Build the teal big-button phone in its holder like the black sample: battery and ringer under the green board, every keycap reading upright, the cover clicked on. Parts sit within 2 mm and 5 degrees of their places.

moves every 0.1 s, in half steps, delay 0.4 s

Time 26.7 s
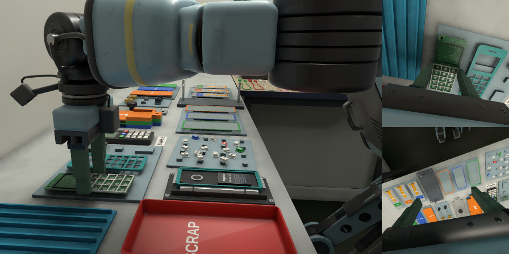C518 R533487479500600501485501401110e569456541 L462562357500600499506501600054e531503323

hold
L500500500
hold
L504498500
L526484501
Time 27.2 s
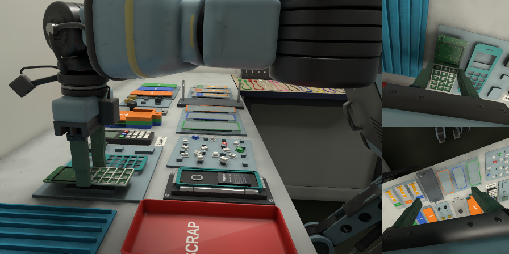C518 R533487479500600501485501401110e569456541 L462558357500600499506501600054e531502323

L551472504
L582472505499498502500
L608480506e558486432
L618490506
L620498507500500500500
L620508507
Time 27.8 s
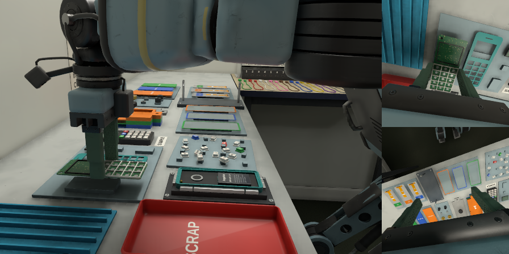C518 R533487479500600501485501401110e569456541 L469555357500600499506501600054e534501319

L616514505
L595524504498500499500
L568528505
L536520503
L513508501
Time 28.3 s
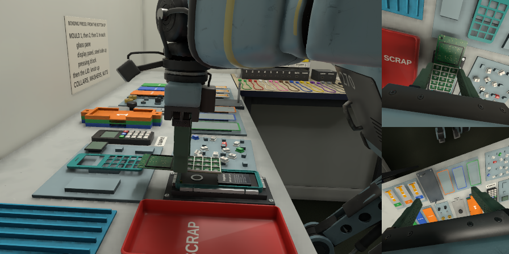C518 R533487479500600501485501401110e569456541 L500553359498600498506502600054e550500303

hold
hold
L501502498
L502504496502500501500
L501506498
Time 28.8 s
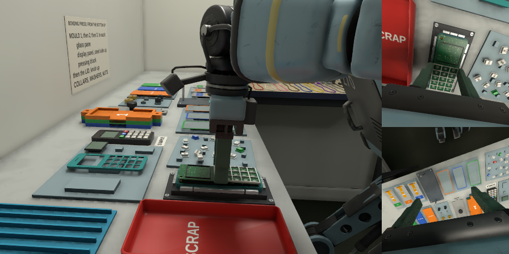C518 R533487479500600501485501401110e569456541 L513558360498600498506503600054e557502298

L500506500
L502504501
L505502504500500500500
L503504503
L502504501501500498500
L500506500502500496500
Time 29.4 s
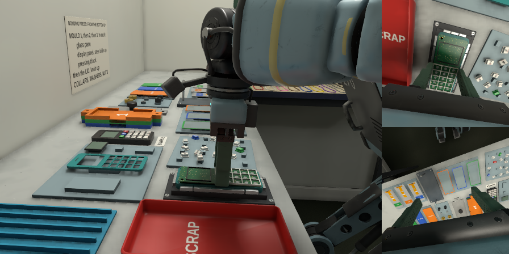C518 R533487479500600501485501401110e569456541 L513559360498600499506502600054e558502297

L500508500503500495500
hold
hold
L499502497499500502500
L497496497497500503500
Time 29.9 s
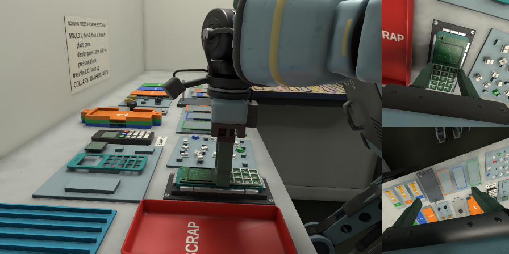C518 R533487479500600501485501401110e569456541 L513559360498600499506501600054e558503297

hold
L498496499
hold
hold
L499504502
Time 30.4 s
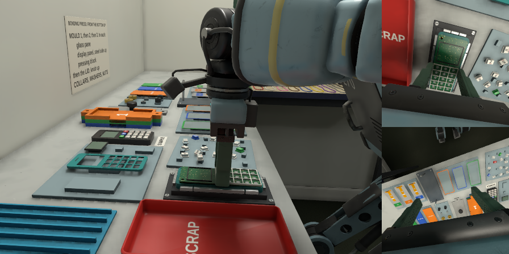C518 R533487479500600501485501401110e569456541 L513558360498600498506502600054e558503297

L499506502500498500500
L501504503
L503502503
L503502503
L502504501503500499500
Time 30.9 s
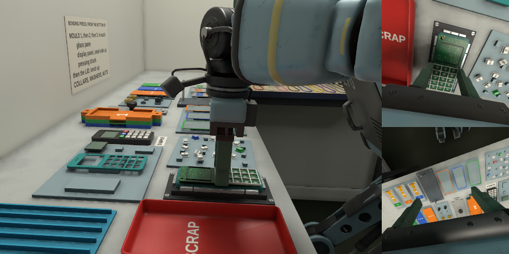C518 R533487479500600501485501401110e569456541 L513559360498600498506502600054e557502297

L500506500
L500506500503500497500
hold
hold
L498500499497500501500
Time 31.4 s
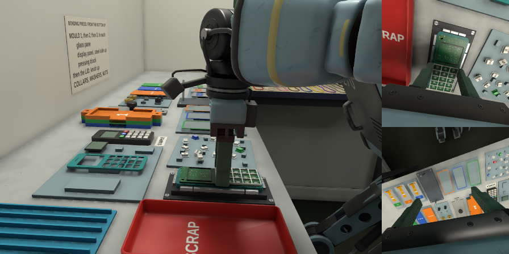C518 R533487479500600501485501401110e569456541 L513559360499600499505501600054e557503297

L496496498497500503500
L496494498
Le500490500
hold
hold
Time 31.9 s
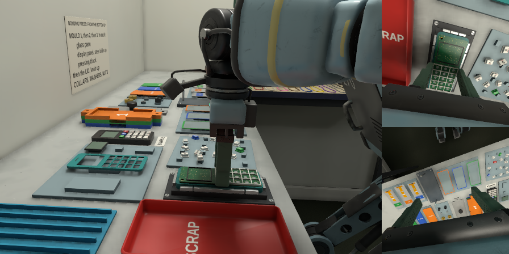C518 R533487479500600501485501401110e569456541 L513559360499600499505501600054e557503297

L502502501
L502504501
hold
L500504500
L502504501
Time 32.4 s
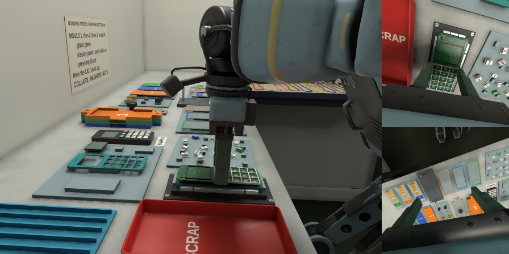C518 R533487479500600501485501401110e569456542 L513558360498600499505502600054e557501298

L505502503
L505502503
L504504502502498496500
L504506502
L504506502503498497500
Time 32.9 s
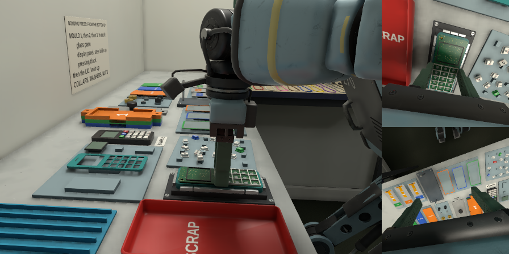C518 R533487479500600501485501401110e569456542 L513559360498600499505502600054e557502298

hold
hold
L502498501500500500500
L501492498497500503500
hold
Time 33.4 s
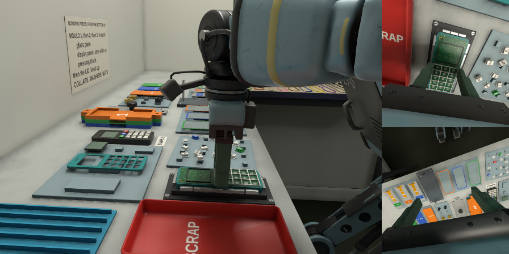C518 R533487479500600501485501401110e569456542 L513559360499600500505500600054e557502297

hold
hold
hold
L498502499
L500504500
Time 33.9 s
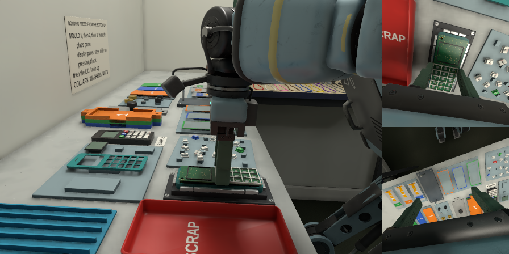C518 R533487479500600501485501401110e569456542 L513558360498600498505502600054e557502297

L503504503
L505502504
L504502502
L504504502503498499500
L504506502503498497500
L502506501
L502504501502500496500
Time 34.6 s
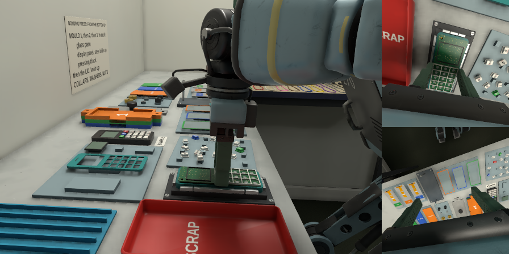C518 R533487478500600501485501401110e569456542 L513559360498600498505502600054e557502298

hold
hold
L500500500500500500500
hold
hold
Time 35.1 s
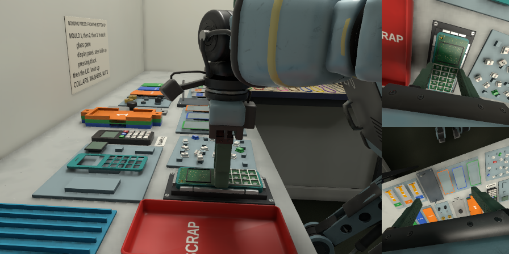C518 R533487479500600501485501401110e569456542 L513559360500600500505500600054e557502297

hold
L500500500500500500510
L500500500500500500506
hold
L502494501
L502486501
L483476512
L457468526
L424470544
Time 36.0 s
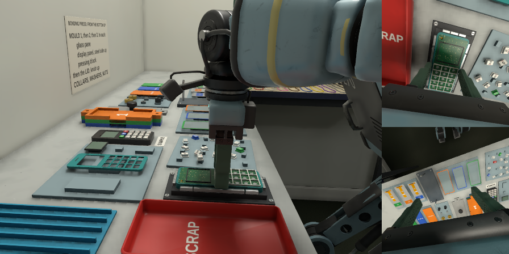C518 R533487479500600501485501401110e569456542 L513559360500600500505500600060e557502297

L398478559
L388488567e413490583
L385492568500500500500e417486594
L385496568
L385502568
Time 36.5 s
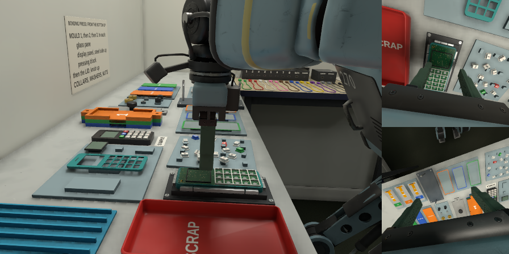C518 R533487478500600501485501401110e569456541 L504553366500600500505500600060e549501303

L393510565
L400516559
L412524552
L425534543
L445536529
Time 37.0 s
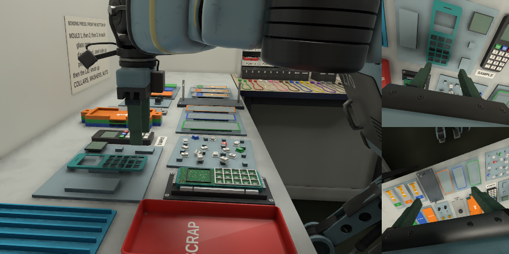C518 R533487479500600501485501401110e569456542 L474551383501600500505500600060e528499329

L472524513
L490508502
hold
hold
L498512499500500500493
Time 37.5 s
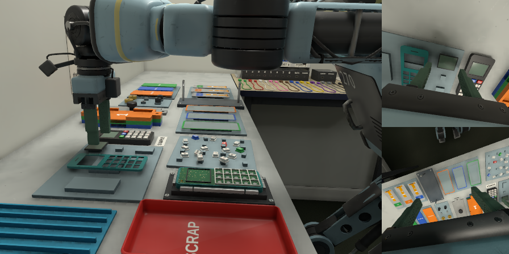C518 R533487479500600501485501401110e569456542 L453558396501600500505500600060e518503356

L498522499
L501518498
L501506498
hold
hold
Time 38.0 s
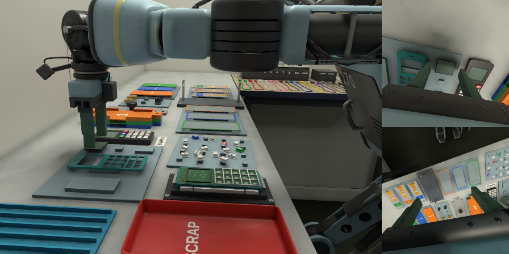C518 R533487479500600501485501401110e569456542 L452560396500600500505500600057e518503358

hold
hold
L500500500500500500487
hold
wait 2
L500492500
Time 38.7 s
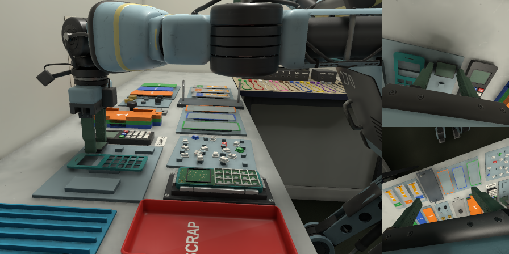C518 R533487479500600501485501401110e569456542 L452562396500600500505500600053e518505358

L500480500500500500496e497482501
L513468491
L539462474
L563464454500500500500
L580474442500500500500
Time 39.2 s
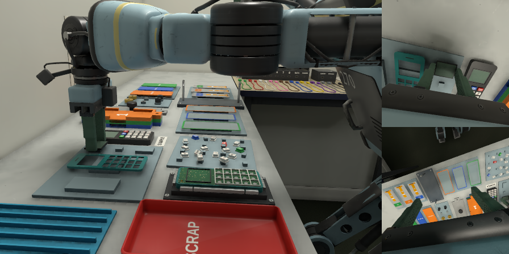C518 R533487479500600501485501401110e569456542 L452561396500600500505500600043e518504358

L588484437500500500500
L601492430500500500500e555490386
L616498421498500499500
L623506416500500500500
L623514416499500502500
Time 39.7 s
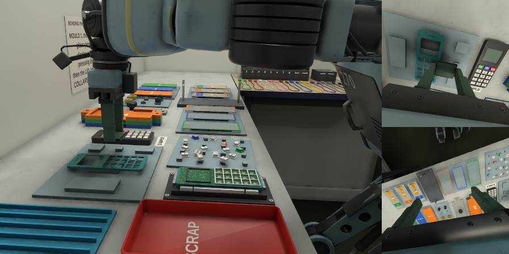C518 R533487478500600501485501401110e569456542 L466553386499600500505500600043e523500339

L603524429
L577532448
L544526472
L517512488
hold
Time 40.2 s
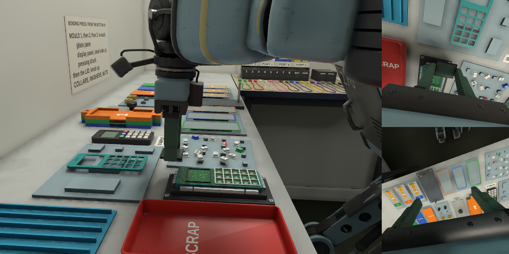C518 R533487478500600501485501401110e569456542 L496554366496600499505501600043e543500309

hold
L499504502
L502508501499500502500
L504506502
L505502504
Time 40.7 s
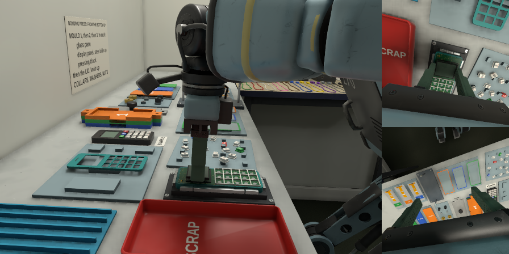C518 R533487479500600501485501401110e569456542 L504558360497600499505502600043e553502301

L503502503501500498500
L502502501502500496500
L500504500503500495500
hold
L500504500501500498500
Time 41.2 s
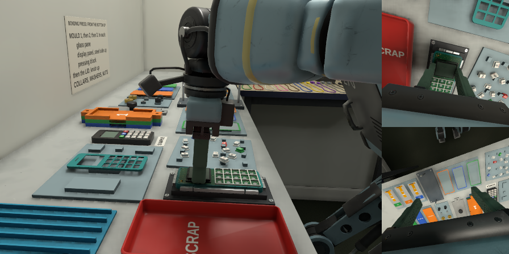C518 R533487479500600501485501401110e569456542 L504559361496600498505502600043e553502301

hold
hold
L499498497499500502500
L497494497496500505500
hold
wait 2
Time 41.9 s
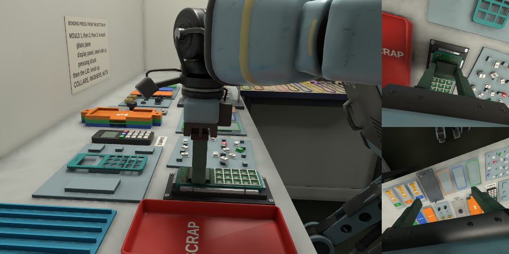C518 R533487479500600501485501401110e569456542 L504559361499600500505500600043e552503301

L500502500
L500506500501500503500
L503504503
L505502504500500500500
hold
L502502501502500496500
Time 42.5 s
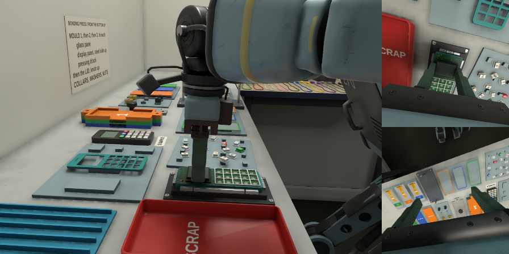C518 R533487479500600501485501401110e569456542 L504558360497600498505502600043e552502301

L502504501503500495500
L502504501503500495500
hold
hold
L498498499499500502500e500492500
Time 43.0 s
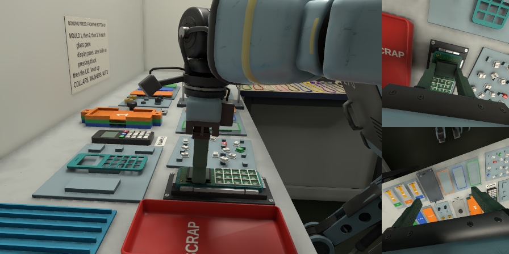C518 R533487479500600501485501401110e569456542 L504559361497600499505502600043e553503301

L499494497497500505500
hold
hold
L498500499
hold
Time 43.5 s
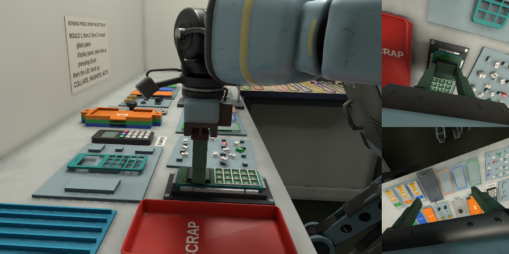C518 R533487479500600501485501401110e569456542 L504559361499600499505501600043e552502301

hold
L500502500
L500504500
L501504503
L503502503
